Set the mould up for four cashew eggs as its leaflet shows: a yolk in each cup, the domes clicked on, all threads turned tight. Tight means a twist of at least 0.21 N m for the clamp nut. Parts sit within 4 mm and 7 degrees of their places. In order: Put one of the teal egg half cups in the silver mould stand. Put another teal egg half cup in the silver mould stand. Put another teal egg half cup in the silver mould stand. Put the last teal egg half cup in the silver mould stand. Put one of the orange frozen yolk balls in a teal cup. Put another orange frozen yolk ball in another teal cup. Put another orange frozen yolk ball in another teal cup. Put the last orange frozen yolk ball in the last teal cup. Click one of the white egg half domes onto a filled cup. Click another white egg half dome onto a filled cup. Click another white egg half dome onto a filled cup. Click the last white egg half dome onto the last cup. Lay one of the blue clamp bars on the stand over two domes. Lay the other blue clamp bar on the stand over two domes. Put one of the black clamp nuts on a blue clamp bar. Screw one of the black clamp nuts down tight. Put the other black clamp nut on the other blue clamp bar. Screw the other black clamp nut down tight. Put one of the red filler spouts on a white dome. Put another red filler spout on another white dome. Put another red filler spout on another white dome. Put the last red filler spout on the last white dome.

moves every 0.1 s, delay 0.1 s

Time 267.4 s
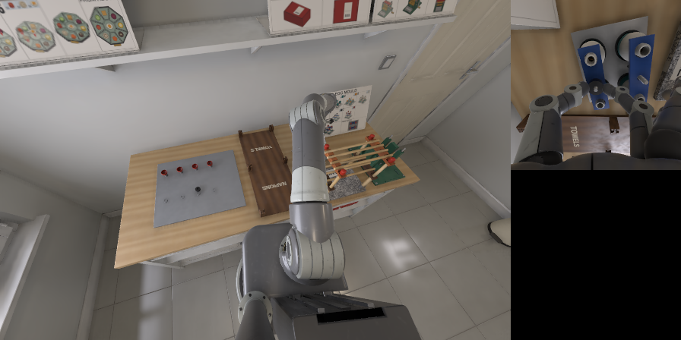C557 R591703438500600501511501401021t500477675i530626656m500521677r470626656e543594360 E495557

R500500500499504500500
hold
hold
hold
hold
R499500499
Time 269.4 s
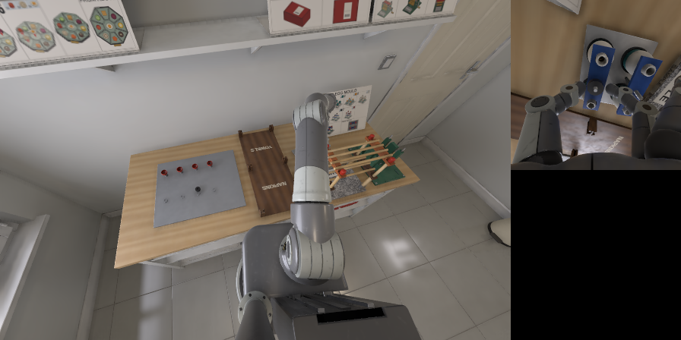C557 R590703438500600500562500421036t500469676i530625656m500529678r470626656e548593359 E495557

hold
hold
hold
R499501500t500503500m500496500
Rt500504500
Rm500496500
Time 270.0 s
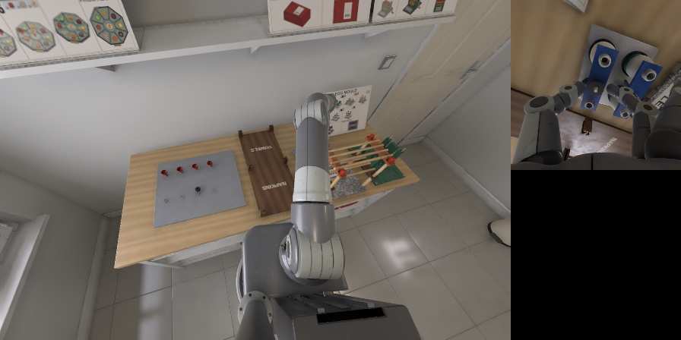C557 R590704438499600501563501422035t500469676i530625656m500528678r470625657e548593359 E495557

Rt500504500m500496500
Rt500504500m500496500
Rt500504500m500496500
Rt500501500m500501500
Rt500509497i500496503m500485494r500498502
Rt500519492i500493506m500469486r500494505
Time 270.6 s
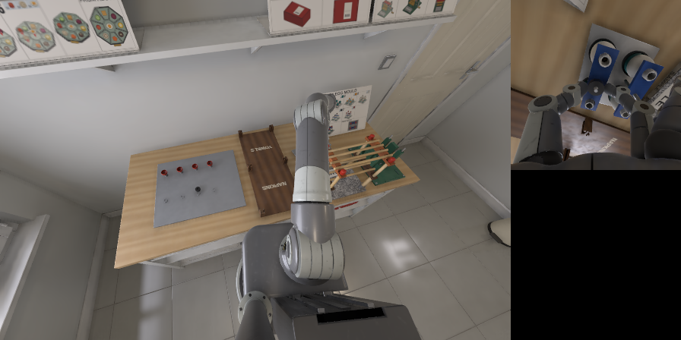C557 R590704438499600501563501422026t500474676i530624657m500524678r470625657e548593359 E495557

Rt500528488i500493506m500457478r500491508
R500500500i500492506m500459479r500492507
Rt500527488i500492506r500492506
Ri500492506m500460479r500492506
Ri500492505r500493505
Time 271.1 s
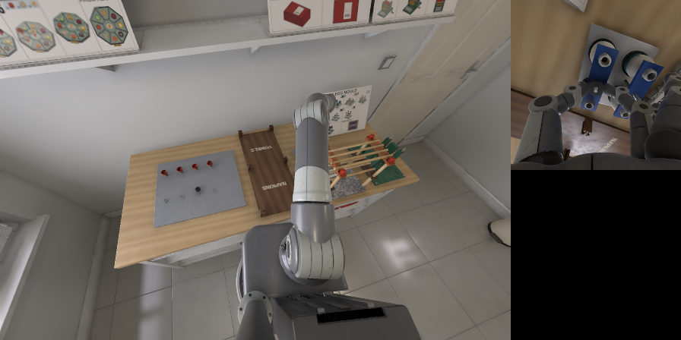C557 R590704438500600501563501422022t500476675i530613666m500521677r470611668e548593359 E495557

Ri500492505
Ri500492505
Ri500492505r500501499
Ri500508495r500506495
Ri500516489
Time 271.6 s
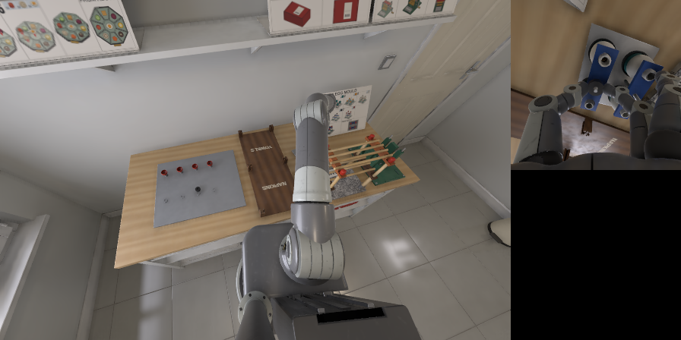C557 R590704438500600501563501422022t500476675i530605671m500521677r470605672e547593359 E495557

Rr500507496
Ri500515488r500507496
Ri500510491r500506495
Ri500506494r500508494
hold
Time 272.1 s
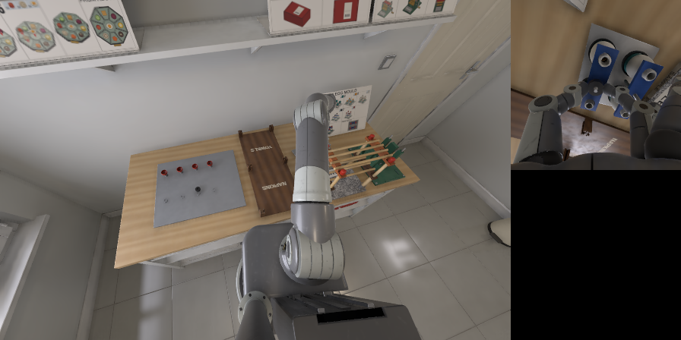C557 R590704438500600501563501422022t500476675i530626656m500521677r470611668e547593359 E495557

Rr500506495
hold
hold
R500500500500505500500
R500500500500511500500
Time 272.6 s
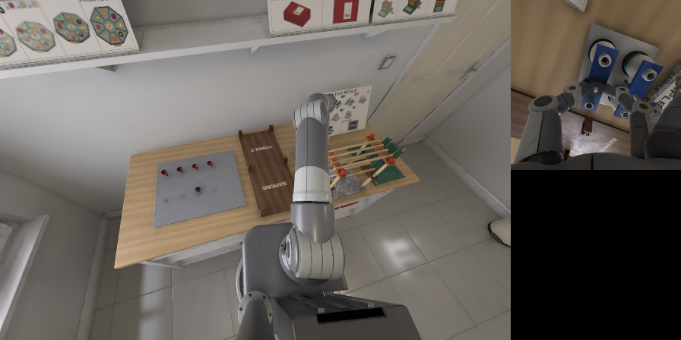C557 R590704438500600501560501420022t500476675i530626655m500521677r470612668e547593359 E495557

R500500500500513500500
R500500500500513500500
R500499500500510500500
R500500500500497500500
hold
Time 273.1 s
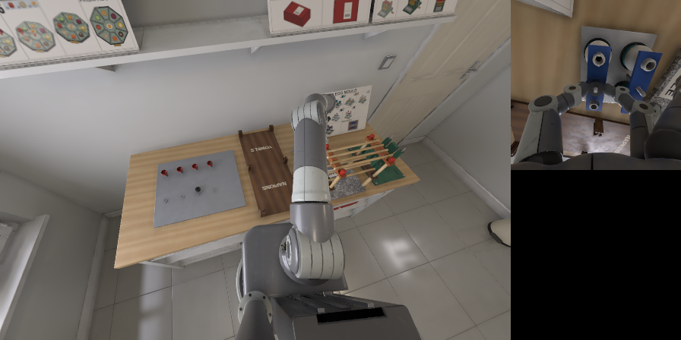C557 R591704438500600500550500413022t500476675i530626655m500521677r470611668e546594359 E495557

hold
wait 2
R500499500t500519492m500471487r500505497
Rt500506498m500491497r500502499
R500498500t500499500m500501500r500499500
R500496500t500498500m500502500r500498502
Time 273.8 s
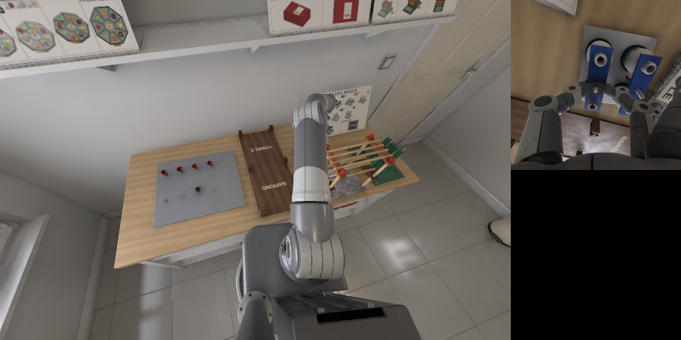C557 R590704438500600500551500414024t500475675i530626655m500522677r470614666e546593359 E495557

R499489499t500497500m500502500r500497502
R496481498t500496500m500504500r500501500
R484480493500496500500t500494500i500499501m500507500r500507495
R470484487500492500500t500494500r500510492
R459492482500489500500i500499502r500509492
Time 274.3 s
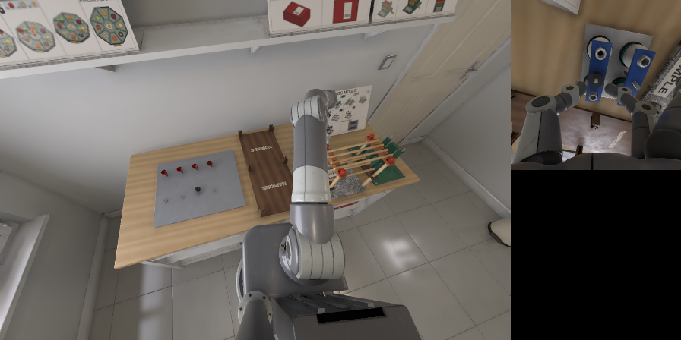C557 R585696436500600501554501416035t500470675i530626655m500528677r470615665e540583357 E495557

R454498480499488500500m500502501
R453502479499488500500t500499501r500505496
R452502479499487500500i500499501r500507494
R452502478499487500500
R452502479499488500500
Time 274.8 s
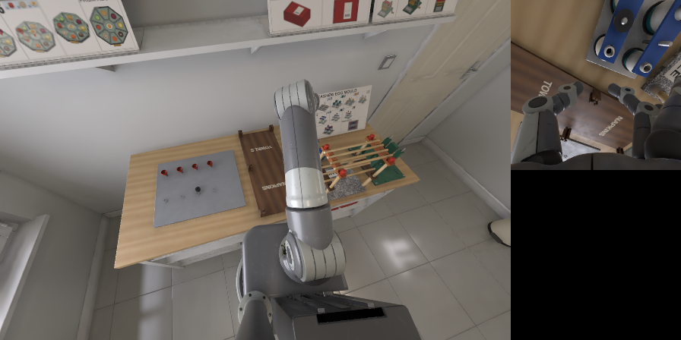C557 R560696425500600501573501431042t500466676i530625656m500532678r470621660e525569349 E495557

R453502479499488500500r500504497
R453502479500487500500
R452502479500487500500r500502498
R452502479499488500500
R452502479499488500500
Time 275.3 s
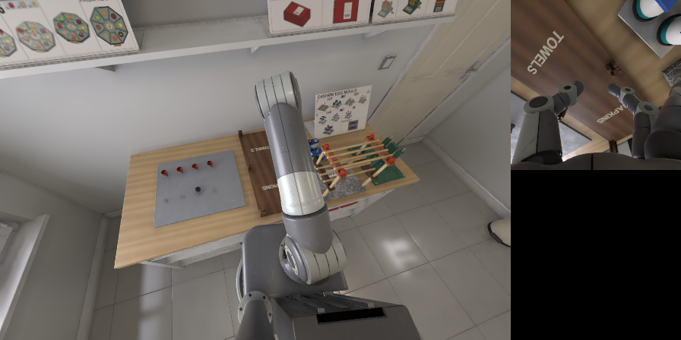C557 R533697413500600501587501451042t500467676i530625657m500532678r470624657e512561341 E495557

R452502479499487500500
R453502478499487500500
R453502479500487500500
R452503479500488500500
R452503479500488500500
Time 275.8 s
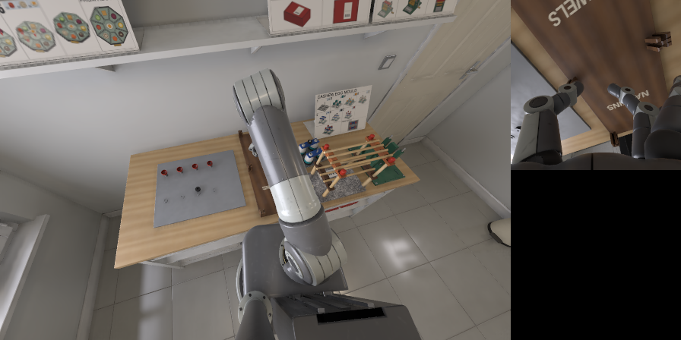C557 R506698401500600501597500474042t500467676i530625657m500532678r470625657e500557332 E495557

R452502479500487500500
R452502479499487501500
R452502479499488500500
R453502479500488500500
R452502479500487500500
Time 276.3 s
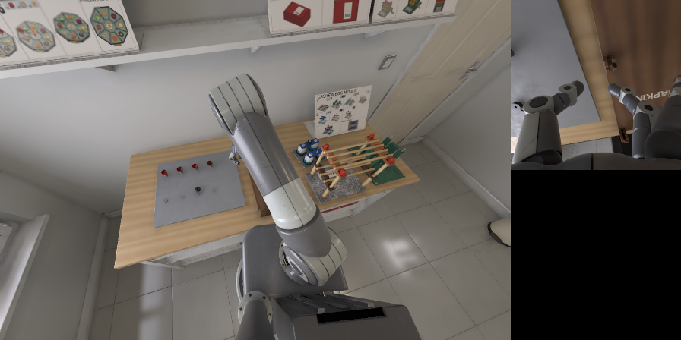C557 R479700389500600500600500498042t500467676i530625657m500532678r470625657e489556324 E495557

R453502479500487500500
R453502479500487500500
R452502479500488501500
R452502479500488501500
R453502479500487500500
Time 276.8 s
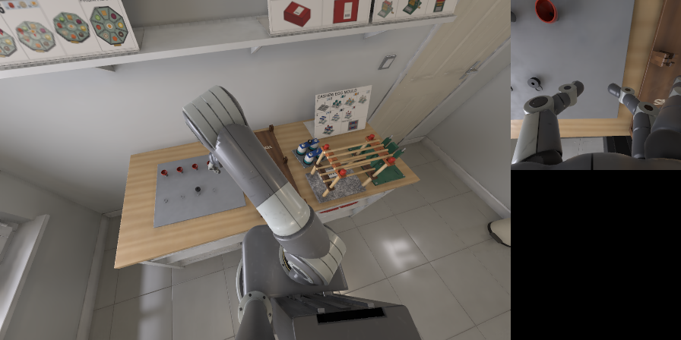C557 R453701378500600500597500522042t500467676i530625657m500532678r470625657e479559316 E495557

R452502478500487500500
R452502479500487500500
R453503479500488500500
R456503480500489501500
R465505484499491501500
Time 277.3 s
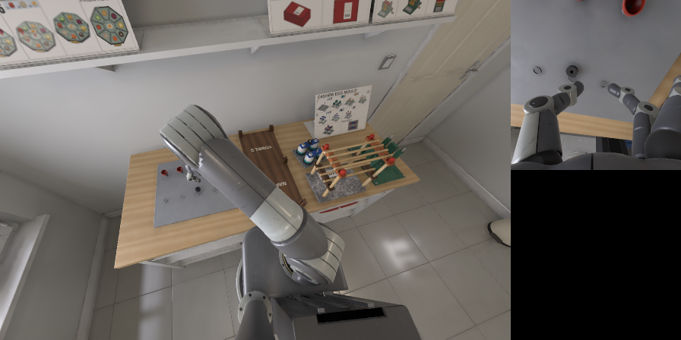C557 R426702366500600500589500545042t500467676i530625657m500532678r470625657e469565309 E495557

R477507490500493500500
R489506495
R497502499500499501500
hold
hold
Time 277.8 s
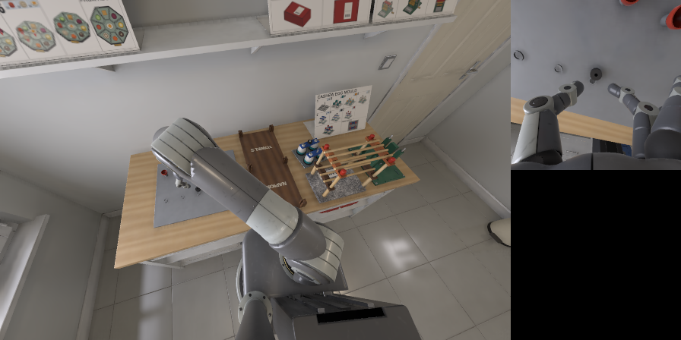C557 R417704362500600500585500553042t500467676i530625657m500532678r470625657e466568308 E495557

hold
R500506499
R500514500
R500520500
R500522500
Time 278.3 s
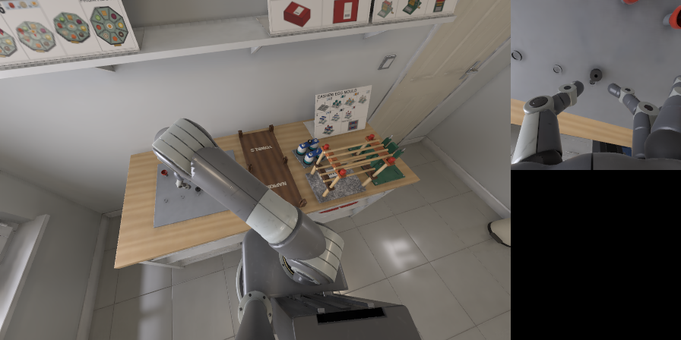C557 R417709362500600500585500553042t500467676i530625657m500532678r470625657e464572310 E495557

R501523500e497514508
R501521500e498513508
R501517500
R500512500
R500507500
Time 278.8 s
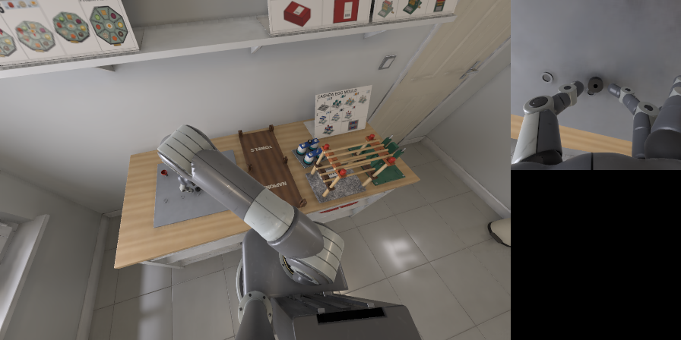C557 R418720362500600500585500553042t500467676i530625657m500532678r470625657e463578313 E495557

hold
hold
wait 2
Rt500505500m500495500
Rt500506500m500494500
hold
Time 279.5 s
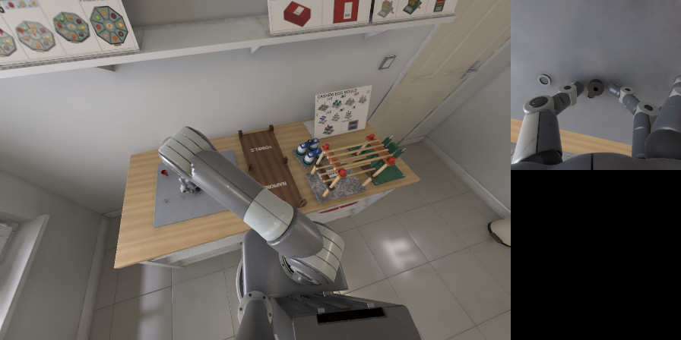C557 R418721362500600500585500553038t500468676i530625657m500530678r470625657e463579313 E495557

Rt500506500m500494500
Rt500506500m500494500
Rt500506500m500494500
Rt500502499m500497499
Rt500506497i500496503m500490496r500496504
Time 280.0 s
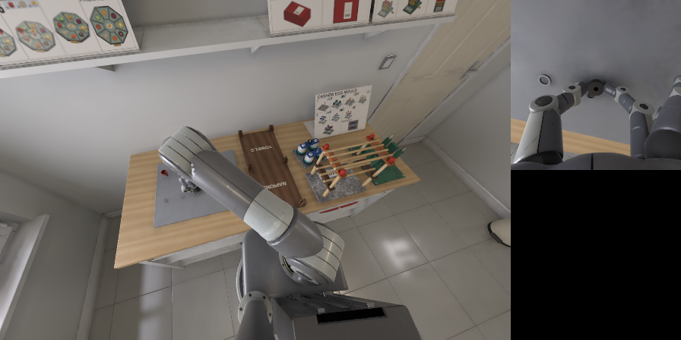C557 R418721362500600500585500553026t500475677i530625657m500524679r470625657e463579313 E495557

Rt500510496i500493506m500483493r500493506
Rt500512496i500493506m500481493r500493506
R500498500i500492506r500492506
R500490500i500492506r500492506
R503481501i500492506r500492506
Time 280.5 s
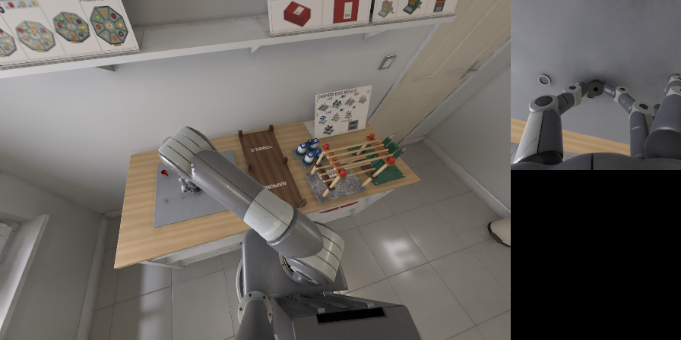C557 R418720362500600500585500553023t500475676i530616664m500522678r470616664e463577312 E495557

R512473505500496500500i500492505r500492505
R524471510500492500500i500492505r500492505
R537478515500489500500i500492505r500492505
R546487519499486500500i500492505r500492505
R549491521499485499500i500492504
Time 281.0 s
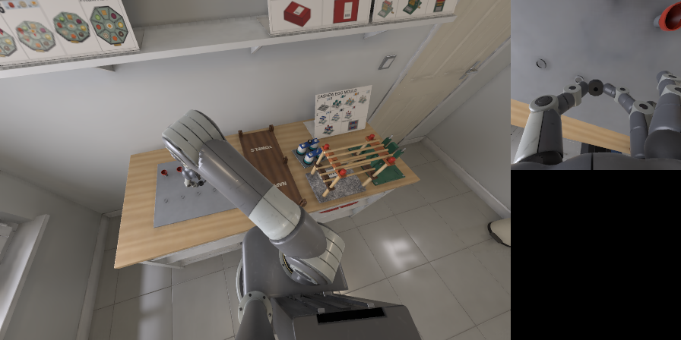C557 R430707367499600500577500564023t500475676i530604672m500522678r470604672e474564317 E495557

R550491521500485499500
R550491520500485500500
R550492520499485500500i500496501
R550492521499485499500
R550492521499485499500
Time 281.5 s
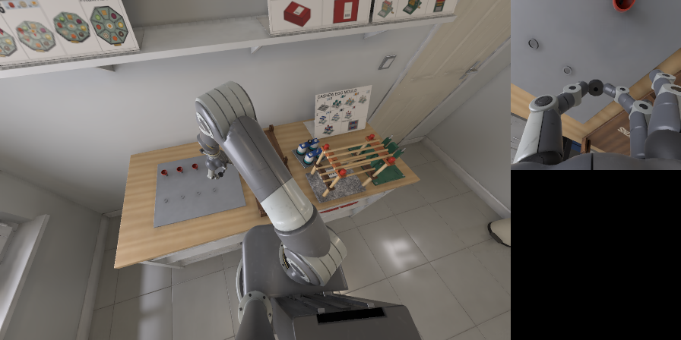C557 R458703379500600500554500584023t500475676i530596676m500522678r470600675e492556326 E495557

R550491521500485500500
R550491520500485500500
R550491521500485500500
R550492520499486499500
R550492521500486499500
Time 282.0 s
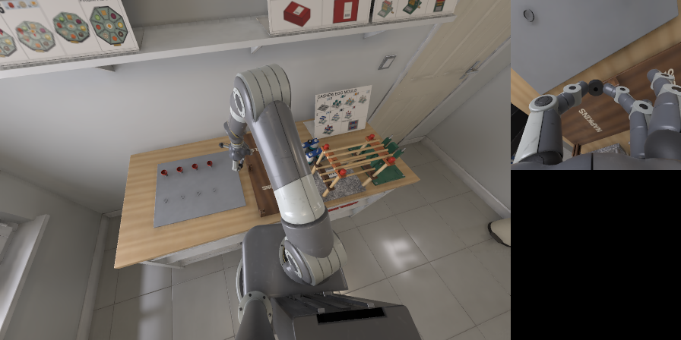C557 R486698390500600500527500596023t500475676i530594676m500522678r470600675e511552333 E495557

R549491521500485500500
R550491520500485500500
R550492520500485500500
R550492520500485500500
R550492521500485500500
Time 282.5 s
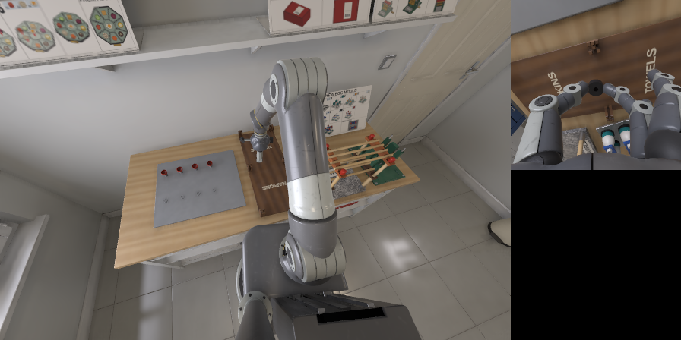C557 R514693402500600500498500600023t500475676i530594676m500522678r470600675e530551337 E495557

R550493519500485500500
R551494518500485499500
R551495517500485500500
R552496516500485500500
R553497514500484500500
